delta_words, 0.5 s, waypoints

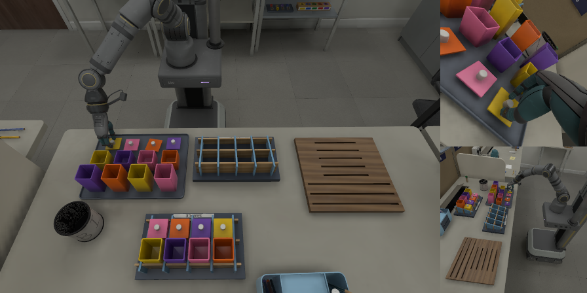R -388 668 465, 1 100 0, 0 0 -100, 10, tips 13 23 104, 13 56 105, 5 36 63. Base. Camera 694, -1 83 55, 100 1 0

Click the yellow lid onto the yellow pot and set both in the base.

R right 0 close 10t500507500i500494500m500499500 B500500500
